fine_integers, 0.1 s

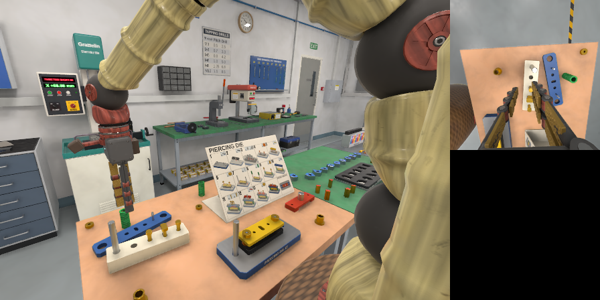R 494 332 207, 0 -1 -100, 99 13 -1, 33. Base. Camera -44 337 496, 83 -47 -29, -49 -87 1
49392,33209,20726,20643,23589,-214,3286,0,0,0

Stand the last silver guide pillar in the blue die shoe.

51253,36807,19493,20664,23599,-45,3286,-3,1,0
